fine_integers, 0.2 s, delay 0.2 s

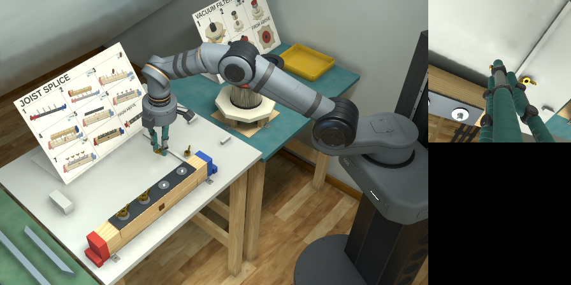R 599 -362 90, 4 -5 -100, 18 -98 6, 20. Base. Camera 820 678 1107, -26 -68 -69, -93 37 -1
59853,-36204,8974,30754,2852,615,2029,0,0,0

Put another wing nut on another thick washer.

62818,-27156,12246,31108,2884,286,1029,-7,16,0
